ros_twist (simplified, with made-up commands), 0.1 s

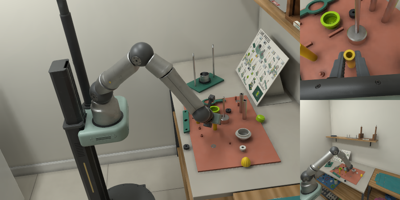R 572 -117 67, 38 62 -68, 85 -52 1, 19. Base. Camera 310 -1445 1086, -2 84 -54, 99 -6 -13

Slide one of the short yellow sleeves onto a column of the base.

twist: {linear: {x: 0.003, y: 0.020, z: 0.159}, angular: {x: 0.00, y: 0.00, z: 0.00}}
gripper: {position: 0.000}
cmd_vel: {linear: {x: 0.000, y: 0.000}, angular: {z: 0.00}}
